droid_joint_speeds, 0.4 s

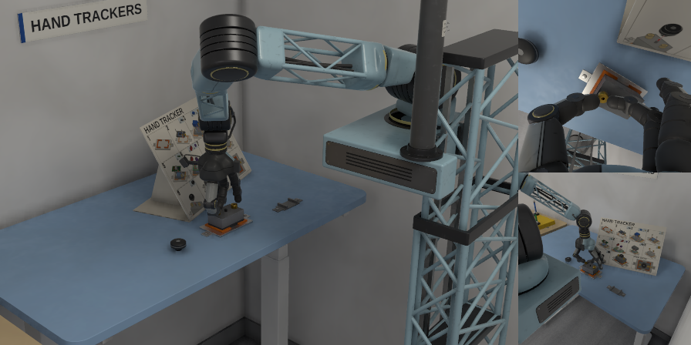R joints -69 74 -59 122 92 54 16, 553 181 909, 1 -2 -100, 43 -90 2, 10, tips 0 -20 159, 30 96 176, 0 14 161, -30 96 176. Torso joints 693. Base. Camera -759 1565 1791, 60 -71 -38, -77 -64 0

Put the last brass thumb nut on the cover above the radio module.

[0.06, -0.03, 0.02, -0.01, -0.01, 0.03, 1.54, 1.00, 0.000, 0.000, 0.000, 0.000, -0.003, 0.003, 0.000, 0.000, 0.000, 0.000, 0.000, 0.000, -0.003, 0.000, 0.000, 0.000]
